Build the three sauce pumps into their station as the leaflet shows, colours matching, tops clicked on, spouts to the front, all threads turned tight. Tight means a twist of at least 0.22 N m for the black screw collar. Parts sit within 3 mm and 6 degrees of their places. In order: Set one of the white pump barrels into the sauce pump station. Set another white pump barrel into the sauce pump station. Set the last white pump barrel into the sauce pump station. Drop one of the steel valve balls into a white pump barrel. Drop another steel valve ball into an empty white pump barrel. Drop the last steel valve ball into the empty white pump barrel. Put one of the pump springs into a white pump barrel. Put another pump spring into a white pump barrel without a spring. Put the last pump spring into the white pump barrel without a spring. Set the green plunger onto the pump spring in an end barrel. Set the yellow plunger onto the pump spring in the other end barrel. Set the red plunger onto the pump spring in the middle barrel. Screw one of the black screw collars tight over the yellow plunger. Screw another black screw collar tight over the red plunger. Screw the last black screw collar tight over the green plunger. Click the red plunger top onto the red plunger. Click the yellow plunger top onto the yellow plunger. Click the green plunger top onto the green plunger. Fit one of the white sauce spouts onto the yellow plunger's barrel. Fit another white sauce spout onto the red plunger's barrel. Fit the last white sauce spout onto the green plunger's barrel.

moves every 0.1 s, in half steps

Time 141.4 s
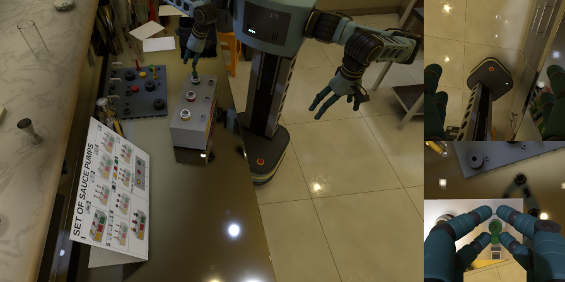C552 R476687498469595505516500599004t518490631i519510631m481513632r481489632e442632552 L594663410500600501404500473112t519566631i519434631m481434631r481566631e651637452

Rm500491497r500507497
hold
Rm500491496r500508496
Rm500490496
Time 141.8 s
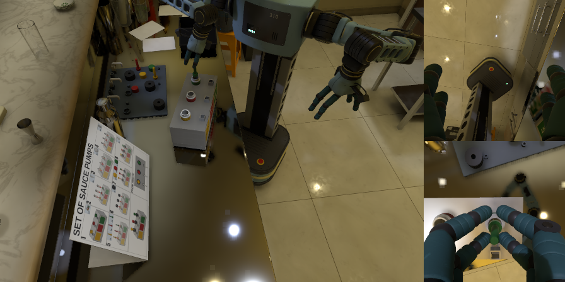C552 R477687498470595505516500599004t518490631i519510631m481512632r481488632e442632552 L594663410500600500404500473112t519566631i519434631m481434631r481566631e651637452

hold
R500502504496500502500m500490496r500509496
R499504507494500502500
R499512507r500510496
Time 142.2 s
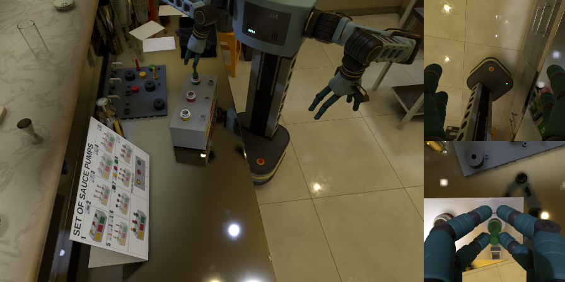C552 R476688498469595503516502599004t518490631i519510631m481512632r481488631e442632553 L594663410500600501404500473112t519566631i519434631m481434631r481566631e651637452

R500520504m500489495
R501530502
R501534502r500511496
R501528502m500489495
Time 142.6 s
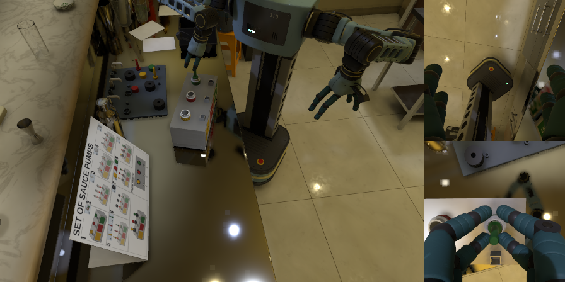C552 R476693498469595503516502599004t518490631i519510631m481511631r481488631e442634553 L594663410500600501404500473112t519566631i519434631m481434631r481566631e651637452

R499520503
Rm500488495r500512496
hold
Rr500513495
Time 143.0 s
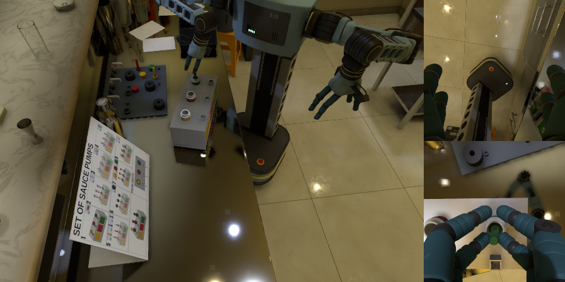C552 R476695498469595503516502599004t518490631i519510631m481511631r481488632e441635552 L594663410500600500404500473112t519566631i519434631m481434631r481566631e651637452

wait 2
Rt500490500i500509500m500498496r500503496
Rm500500496r500502496
Rt500492500i500508500m500501496r500500496
Rm500501498r500499497
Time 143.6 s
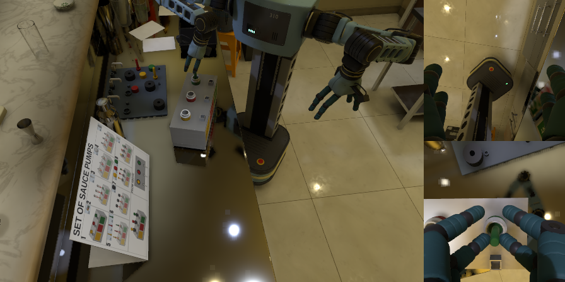C552 R476695498469595503516502599020t518481631i519518631m481513629r481488629e441635553 L594663410500600501404500473112t519566631i519434631m481434631r481566631e651637452

Rm500502499r500498499
Rm500502500r500497500
Rm500504502r500495502
Rm500504503r500495503
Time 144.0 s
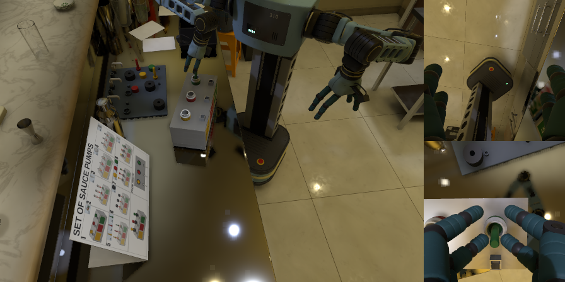C552 R476695498469595503516502599022t518480631i519519631m481515628r481485628e441635553 L594663410500600501404500473112t519566631i519434631m481434631r481566631e651637452

Rm500504503
Rr500497502
hold
hold
R500476504
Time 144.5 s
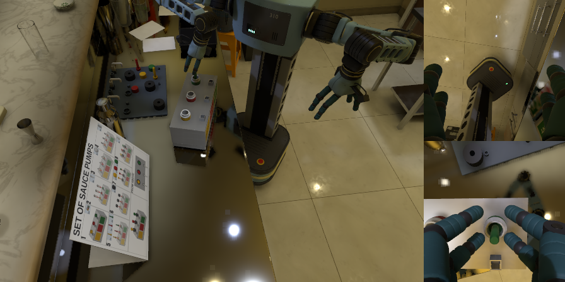C552 R476695498469595503516502599022t518480631i519519631m481520631r481480631e441635553 L594663410500600501404500473112t519566631i519434631m481434631r481566631e651637452

R493456509
R466454529
R433470553
R410492571
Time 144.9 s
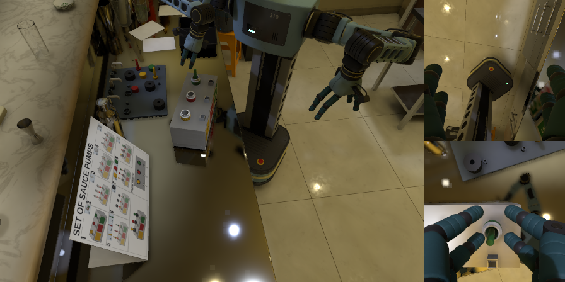C552 R471688502469595502516503599023t518480631i519519631m481520631r481480631e440635561 L595663410500600501404500473112t519566631i519434631m481434631r481566631e651637452

R400506579502500499500
R399514582
R401520581
R403526580
